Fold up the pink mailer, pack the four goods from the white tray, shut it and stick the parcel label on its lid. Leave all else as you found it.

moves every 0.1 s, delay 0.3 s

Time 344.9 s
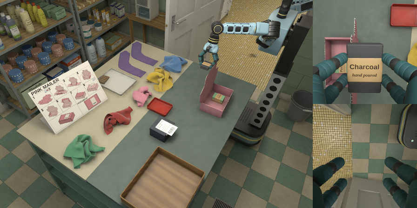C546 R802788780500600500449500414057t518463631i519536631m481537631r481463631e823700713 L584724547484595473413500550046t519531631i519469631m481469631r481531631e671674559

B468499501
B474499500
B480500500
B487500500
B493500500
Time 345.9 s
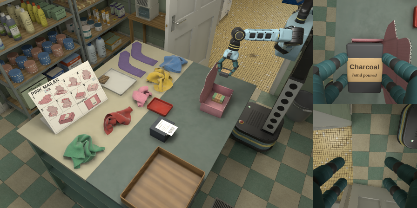C546 R822788767500600500449500414057t518463631i519536631m481537631r481463631e842700701 L605725534485595473413500550046t519531631i519469631m481469631r481531631e690674547

L500515499501500499500
L498531499502500499500
L496549498503500498500
L496559498504500498500
L496564498504500498500
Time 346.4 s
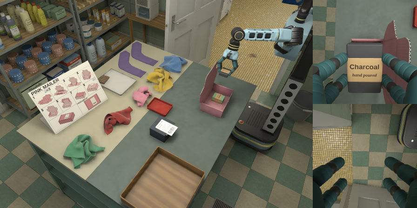C546 R822788767500600500449500414057t518463631i519536631m481537631r481463631e842700702 L605729534485595474413500550046t519531631i519469631m481469631r481531631e689675546

L496566498505500498500
L497566499505500498500
L497566499504500498500
L498566499504500498500
L498566499504500498500
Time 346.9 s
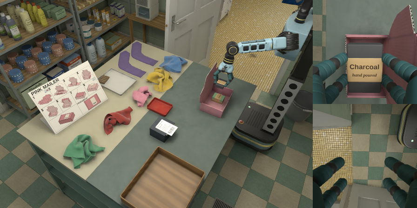C546 R822788767500600500449500414057t518463631i519536631m481537631r481463631e842700702 L603752533488597479413500550046t519531631i519469631m481469631r481531631e683684542

L499566500
L499565501
L500558501
L500548501
L500535501
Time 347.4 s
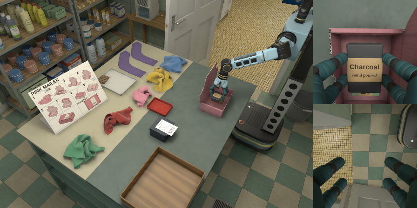C546 R822788767500600500449500414057t518463631i519536631m481537631r481463631e842700702 L602780533492599485413500549046t519531631i519469631m481469631r481531631e676696540

L500526500
L500517500
L501512500
hold
hold
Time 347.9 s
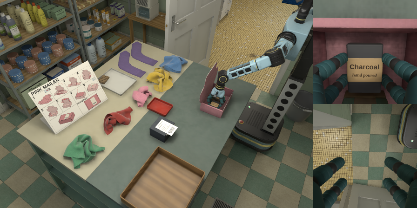C546 R822788767500600500449500414057t518463631i519536631m481537631r481463631e842700702 L602798533491599485413500549046t519531631i519469631m481469631r481531631e672705539

hold
Lt500489499i500519496m500519495r500481495
Lt500496500i500507499m500507499r500493499
Lt500501500i500499500m500499500r500501500
Lt500503499i500497500m500497500r500503500
Lt500505500i500495500m500495500r500505500
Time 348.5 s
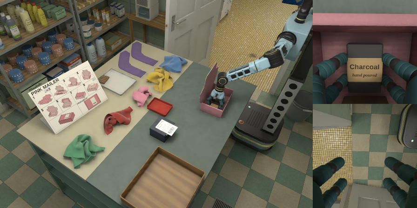C546 R822788767500600500449500414057t518463631i519536631m481537631r481463631e842700702 L602800533491598485413500550047t519531631i519468631m481469631r481531631e672706539

Lt500507500i500493500m500493500r500507500
L500500500t500505500i500495500m500495500r500505500
Lt500502500
hold
hold
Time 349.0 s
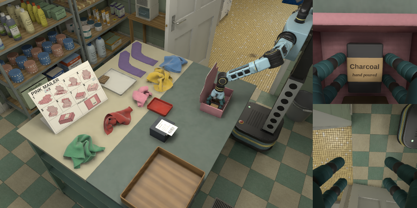C546 R822788767500600500449500414057t518463631i519536631m481537631r481463631e842700702 L602800533491598485413500550060t519538631i519462631m481462631r481537631e672706539

L500484500
L501468500t500494500i500506500m500506500r500494500
L501450500t500488500i500512500m500512500r500488500
L502440500t500488500i500512500m500512500r500488500
L501435500497500501500
L501433500494500503500t500493499i500512498m500511498r500489498
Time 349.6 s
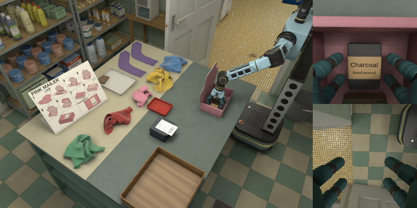C546 R822788767500600500449500414057t518463631i519536631m481537631r481463631e842700702 L602794533491598485413500549056t519536631i519463631m481464631r481536631e674701539

L501433500491500505500t500496500i500505500m500504500r500496500
L501433500488500506500t500492498i500512497m500511497r500488497
L501432500487500507500t500484495i500523492m500523492r500477492
L501433500486500508500t500502501i500498501m500498501r500502501
L501433499486500508500e521472512
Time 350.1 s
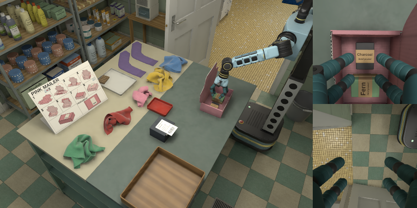C546 R822788767500600500449500414057t518463631i519536631m481537631r481463631e842700701 L602768533487597478413500550029t519523631i519478631m481477630r481522630e681685542

L501435499486500508500t500509503e520483505
L500440498487500507500e517494497
L500448498489500506500e513499495
L500458497491500505500e509501495
L500468498493500504500i500499500e505503495
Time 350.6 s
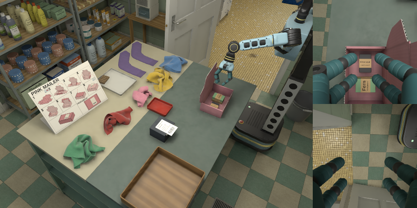C546 R822788768500600500449500414057t518463631i519536631m481537631r481463631e842700701 L602739532476588459413500550028t519523631i519479631m481478631r481521631e690675545

L499480499e502504496
hold
hold
hold
L500500500
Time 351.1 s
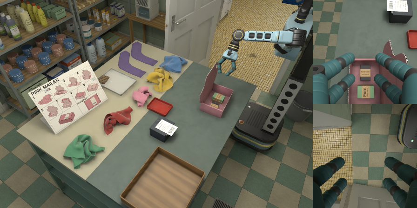C546 R822788767500600500449500414057t518463631i519536631m481537631r481463631e842700702 L602724531471581450413500550030t519523631i519477631m481477631r481523631e693676544

hold
B501500500
B505500500
B512500500
B518501500
B524501500
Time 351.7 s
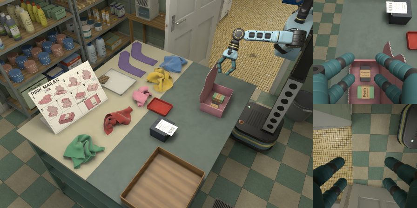C546 R822788768500600500449500414057t518463631i519536631m481537631r481463631e841700702 L602724531470581450413500550030t519523631i519477631m481477631r481523631e692676544

B530501500
B536501500
B542501500
B547501500
B551501501
